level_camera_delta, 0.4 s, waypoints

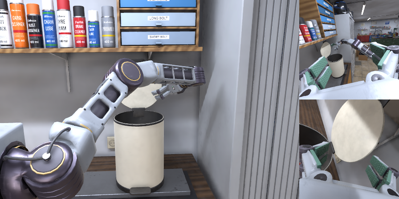R 54 205 1182, -65 34 68, 53 -44 73, 109. L -578 -22 726, 97 8 23, 24 -23 -94, 112. Camera 709, 0 22 98, 100 1 0

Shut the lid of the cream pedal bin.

R494499521499502503500 L500500500500500500500
